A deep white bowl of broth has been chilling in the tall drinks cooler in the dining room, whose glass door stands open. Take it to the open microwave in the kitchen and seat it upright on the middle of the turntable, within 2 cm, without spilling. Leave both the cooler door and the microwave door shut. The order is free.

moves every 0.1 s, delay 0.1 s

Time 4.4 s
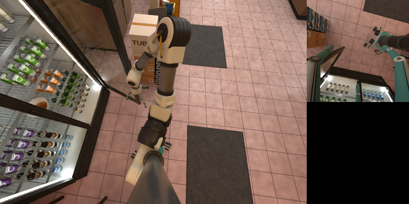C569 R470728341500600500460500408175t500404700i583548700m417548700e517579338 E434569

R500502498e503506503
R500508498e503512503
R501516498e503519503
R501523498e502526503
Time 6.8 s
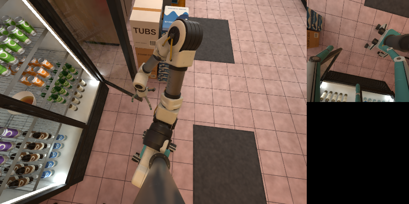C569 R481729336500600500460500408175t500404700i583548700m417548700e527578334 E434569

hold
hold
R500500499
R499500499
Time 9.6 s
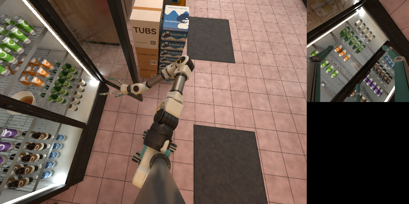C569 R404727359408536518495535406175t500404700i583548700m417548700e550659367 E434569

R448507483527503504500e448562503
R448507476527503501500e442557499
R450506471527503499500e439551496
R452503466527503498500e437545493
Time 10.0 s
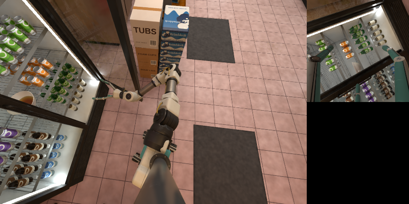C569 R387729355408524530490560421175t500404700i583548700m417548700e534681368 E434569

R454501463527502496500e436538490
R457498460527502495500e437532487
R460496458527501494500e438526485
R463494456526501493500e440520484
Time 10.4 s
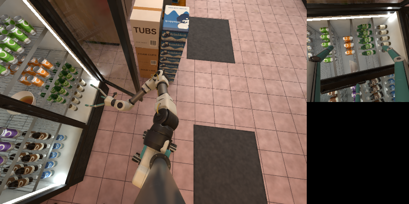C569 R373729345409518538491581442175t500404700i583548700m417548700e514695366 E434569

R467492456525501493500e443515483
R470490457523500493500e446510482
R475489459522500493500e451507482
R478488462520500494500e456504483
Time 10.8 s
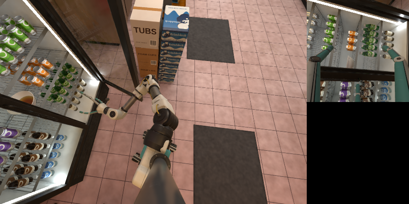C569 R362727332411513543498594466175t500404700i583548700m417548700e494701360 E434569

R482488465518500494500e461502484
R485489469516500495500e466500485
R488489474514500496500e472499487
R491491478512500497500e477498489
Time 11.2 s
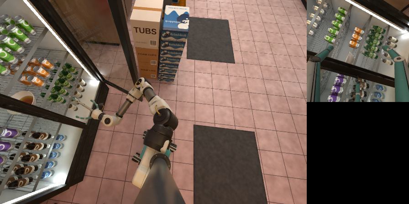C569 R357723321411510545504599486175t500404700i583548700m417548700e481702355 E434569

R493492482509500498500
R496494487506500498500
hold
hold
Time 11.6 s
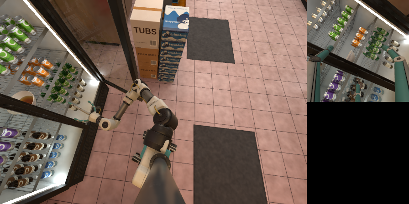C569 R354721316412508546507600496175t500404700i583548700m417548700e474702352 E434569

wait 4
R501498498
hold
R501498498
hold
hold
B501500500
B508500499
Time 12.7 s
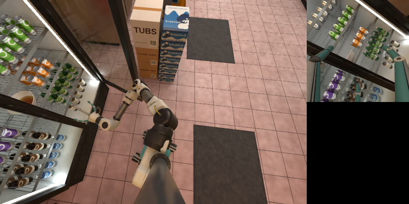C569 R354721316412508546507600496175t500404700i583548700m417548700e474702352 E434569

B521499498
B535498497
B546498497
B555498496
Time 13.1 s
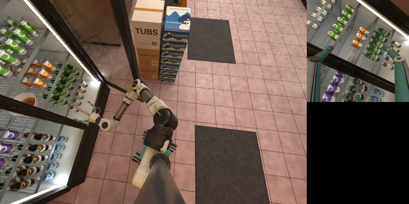C569 R354720316412508546507600496175t500404700i583548700m417548700e473702352 E434569

B560498495
B562498495
B560498496
B556498496
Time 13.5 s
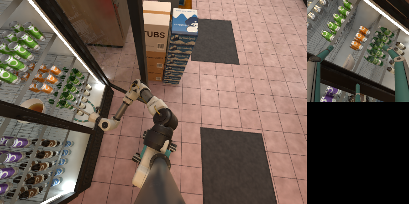C569 R354721316412508546507600496175t500404700i583548700m417548700e474702352 E434569

B547498497
B536499497
B523499498
hold
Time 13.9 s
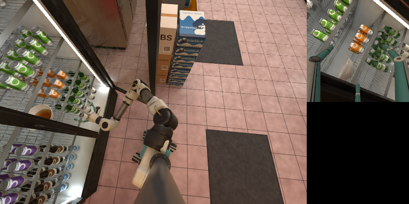C569 R355721316412508546507600496175t500404700i583548700m417548700e475702351 E434569

hold
hold
hold
hold
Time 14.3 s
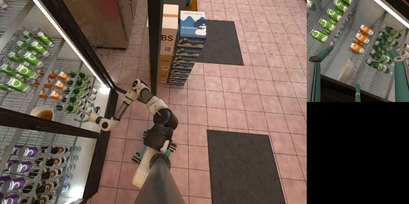C569 R354720316412508546507600496175t500404700i583548700m417548700e473702352 E434569

hold
hold
B504500500
B516501500
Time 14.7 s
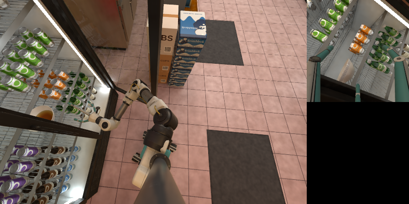C569 R354721316412508546507600496175t500404700i583548700m417548700e473702352 E434569

B529503500
B533503499
B525502499
hold
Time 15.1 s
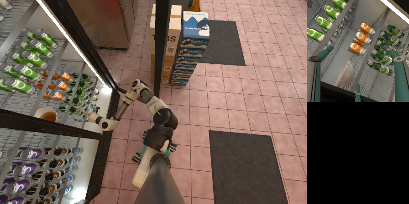C569 R354721316412509546507600496175t500404700i583548700m417548700e474702351 E434569

hold
hold
hold
hold
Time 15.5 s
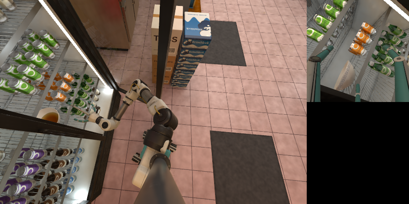C569 R354720316412508546507600496175t500404700i583548700m417548700e473702352 E434569

hold
R498499499500499500500
R495500500500497500500
R490500502500495500500
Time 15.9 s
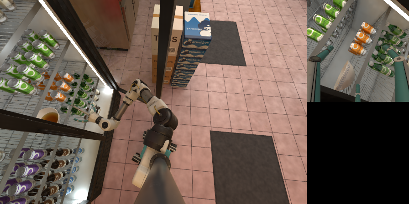C569 R354721316412508546507600496175t500404700i583548700m417548700e473702352 E434569

R484500503500492500500
R477501503501489500500
R472501504501486500500
R470501503500484500500
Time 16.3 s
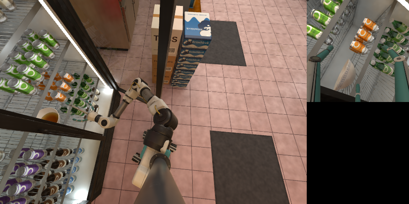C569 R349721317408508539507600497175t500404700i583548700m417548700e475699353 E434569

R471500501500484500500
R475500500500485500500
R479499499500487500500
R484499499500490500500
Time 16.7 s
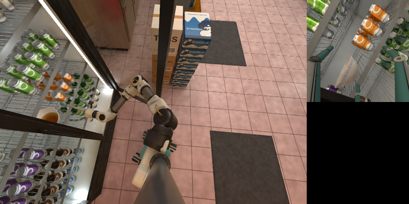C569 R339722316403508524507600498175t500404700i583548700m417548700e475695356 E434569

R489498499500493500500
R494498499
hold
hold
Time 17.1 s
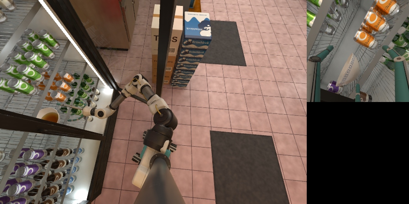C569 R335722316401508515508600499175t500404700i583548700m417548700e476694357 E434569

hold
R498499498
R494499497e495497499
R486498494500499500500
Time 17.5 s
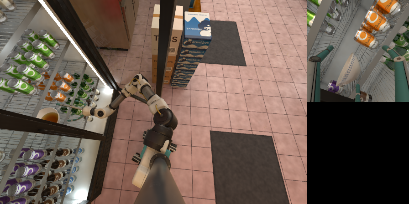C569 R334722316401508514508600499175t500404700i583548700m417548700e476693357 E434569

R480498492500498500500
R477499490500495500500
R477499490501493500500
R479498491501491500500
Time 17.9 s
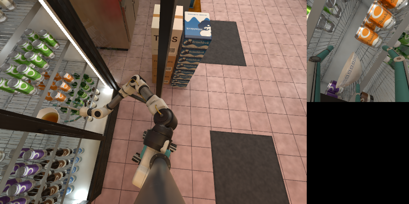C569 R328722313401508511508600499175t500404700i583548700m417548700e472693355 E434569

R482498491500490500500
R485498492500489500500
R487498493500489500500
R490498493500489500500
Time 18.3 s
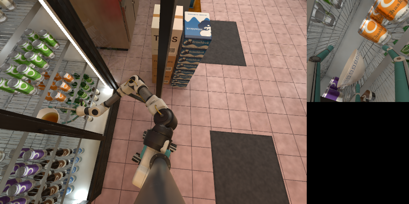C569 R322721310400507500507600500175t500404700i583548700m417548700e469692354 E434569

R491499494500489499500
R492498494500489500500
R493499494500489500500
R493498493500489500500e497497499
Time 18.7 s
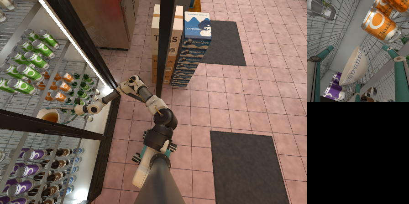C569 R319721308401507488507600501175t500404700i583548700m417548700e469692353 E434569

R493500494500489499500e493490500
R492500495501490499500e486476501
R492501496501490499500e481465501
R491500495501490499500e475456499
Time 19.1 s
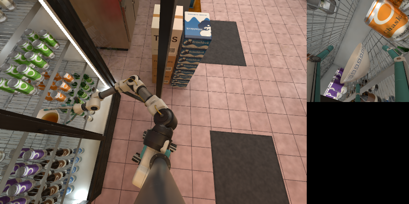C569 R316721305403507477507600501175t500404700i583548700m417548700e467691353 E434569

R491499495500489499500e472453496
R491499494500489499500e471455492
R490498493500489499500
R489498492501489499500
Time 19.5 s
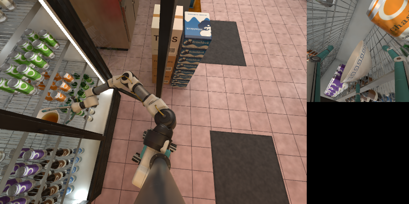C569 R313722304406507466506600502175t500404700i583548700m417548700e459678352 E434569

R487498490501489499500
R484498487501489499500
R482498485500490499500
R480498483500492499500
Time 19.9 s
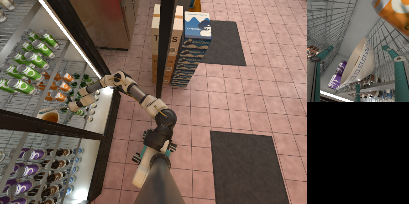C569 R309722300411507455506600504175t500404700i583548700m417548700e450669346 E434569

R480499482
R483498484
R488498487500499500500
hold
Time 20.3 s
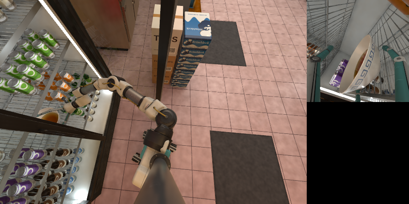C569 R303722295414508450507600504175t500404700i583548700m417548700e442667338 E434569

hold
hold
hold
R498499497500501500500
R495500494500503500500
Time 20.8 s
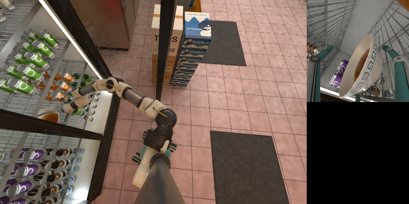C569 R302722294414508449507600504175t500404700i583548700m417548700e441667336 E434569

R489501490500505500500
R483502486501507500500
R479503484501508500500
R478505483500508501500
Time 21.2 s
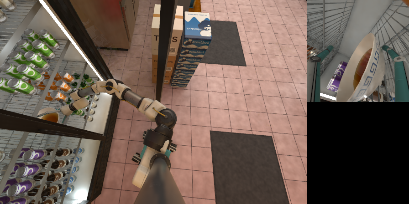C569 R298722291412508454507600504175t500404700i583548700m417548700e439669333 E434569

R481503486500507501500
R487503490500505500500
R493500494
R498500496500502500500
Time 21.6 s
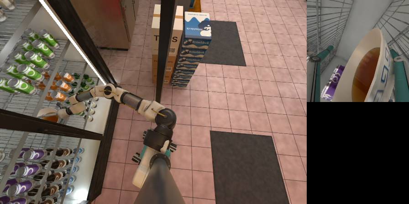C569 R292724288409508460507600503175t500404700i583548699m417548700e436674328 E434569

R500499497
hold
hold
hold
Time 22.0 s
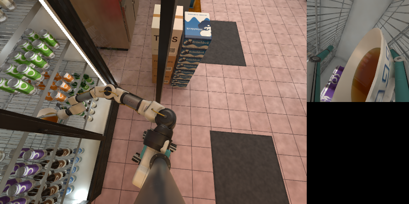C569 R291724288408508461507600503175t500404700i584548699m417548700e436674327 E434569

Rt500505500m505497500
Rt500511500m510495500
Rt500512500m510494500
Rt500511500m509495500
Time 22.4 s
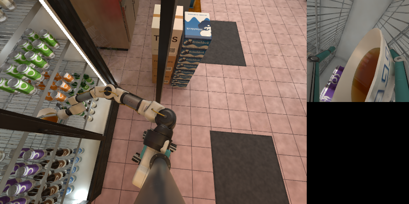C569 R291724288408508461507600503167t500413700i584548699m425544700e436675327 E434569

Rt500502501i494497502m503498501
Rt500505502i487493505m508495503
Rt500506501i487492503m508495502
hold
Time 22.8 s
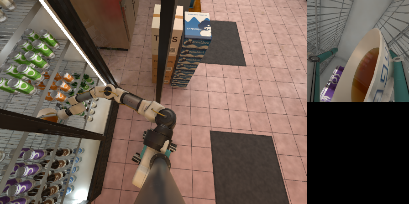C569 R291724288408508461507600503150t500421701i576544702m433539702e436675327 E434569

Rt500503500i494497500m506497500
Rt500505500i493496500m508496500
Rt500507500i491495501m510495500
Rt500508500i490494501m512493501
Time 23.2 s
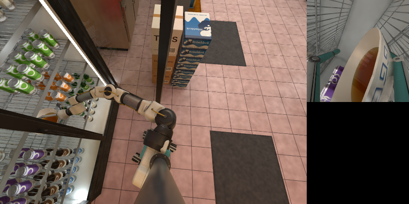C569 R291724288408508461507600503134t500428701i568539702m438536701e436675327 E434569

Rt500507500i490495501m512493501
Rt500491498i500501497m494504498
Rt500489498m493505498
Ri502502497m492505498
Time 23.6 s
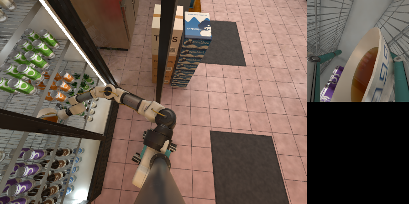C569 R291724288408507461507600503133t500428700i565538700m437537700e436675327 E434569

Rm496502500
Rm500499500
Ri500499501
Rm502499500
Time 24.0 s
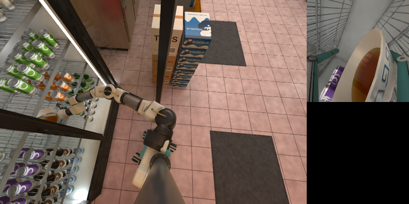C569 R291724288408508461507600503141t500424699i566539698m432539699e436675327 E434569

hold
R501497499
R501493499
R501487499
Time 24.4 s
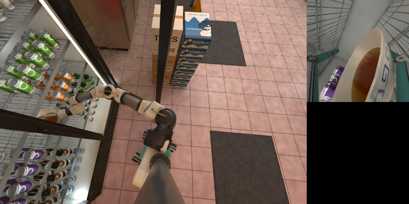C569 R291724288408508461507600503140t500424699i566538699m433538699e436674327 E434569

R501480498
R502474499
R503470499i498497501m502496501
R505469501
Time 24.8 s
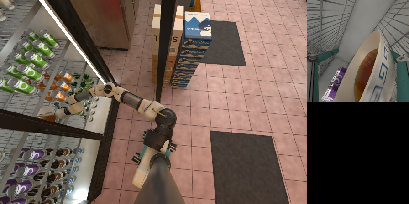C569 R292719288408508461507600503143t500424699i568541699m432542698e437672329 E434569

R506473503i497496501m503494502
R506478503i497495501m503494502
R505483502m504493501
Ri496494501m504494501
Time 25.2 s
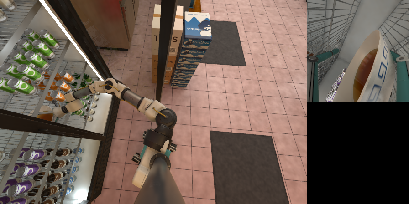C569 R293711289408507461507600503143t500424699i568540699m432540699e439667333 E434569

Rm504494501
hold
Ri496495501
Rm504495501
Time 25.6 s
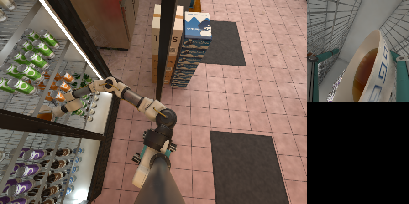C569 R293710290408507461507600503141t500424699i567539699m433539699e440665334 E434569

Ri495495501
Rm505494501
Re495492494
Re493486491
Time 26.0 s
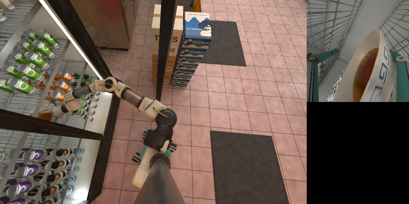C569 R293710289408507461507600503140t500424699i567538699m433538699e440665334 E434569

R502497498i495496502e491483489
Rm505496501e490481487
Re490481486
Ri495496501e490482485
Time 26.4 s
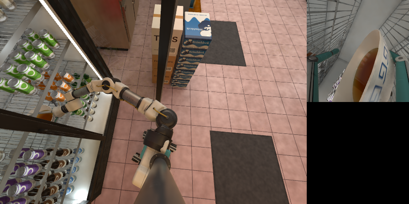C569 R293710289408507461507600503140t500424699i567538700m433537699e438661332 E434569

Ri494496501
Rm506496501
Rm506496502
hold
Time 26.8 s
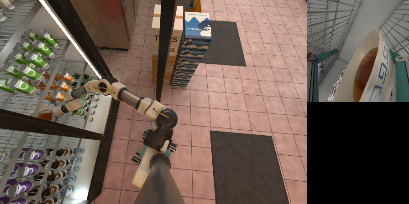C569 R293710289408507461507600503140t500424699i566538700m433538699e436657329 E434569

hold
R504497500m507496501
R506497503i494497501
R511497507e510503514
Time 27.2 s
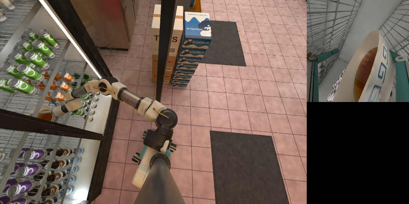C569 R294710290408507461507600503140t500424699i566538700m433538699e436656329 E434569

R516496512500501500500m507495501e515506522
R523496517e520506529
R527495522500501501500
R532495523500503501500
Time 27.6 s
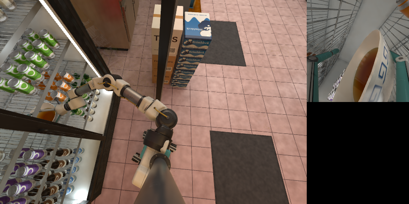C569 R298709294408507462506600503140t500424699i566539699m434538699e440658335 E434569

R534495523500504500500m507495502
R535496522500507500500
R535495520500509500500
R535496516500511500500i493495501
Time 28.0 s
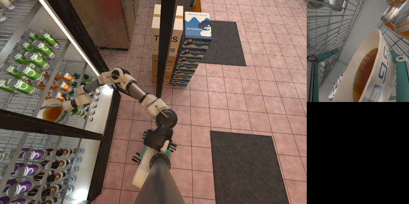C569 R308709303406506468506600502140t500424699i566539699m434538700e451659347 E434569

R533495512500512500500
R531495509501512500500
R528495506501512500500m508495501
R526496505501512500500
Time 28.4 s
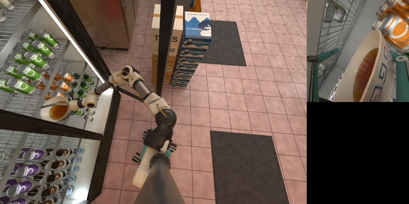C569 R318708308402506480506600501140t500424699i566538699m434538700e463668356 E434569

R525496505500513500500
R525497505500513500500
R524496505500513500500e507494505
R523496504501513500500i493496502
